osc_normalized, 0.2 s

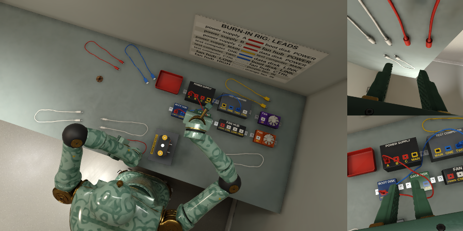R 615 -208 274, 54 -1 -84, -1 -100 1, 21. L 366 189 88, 15 81 -57, -98 18 0, 41. Base. Camera 385 -153 1272, 18 5 -98, 31 -95 1

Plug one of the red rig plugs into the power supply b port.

[0.000, 0.000, 0.000, 0.000, 0.000, 0.000, 0.61, -0.002, 0.001, -0.017, 0.000, 0.000, 0.000, 0.26, 0.000, 0.000, 0.000]
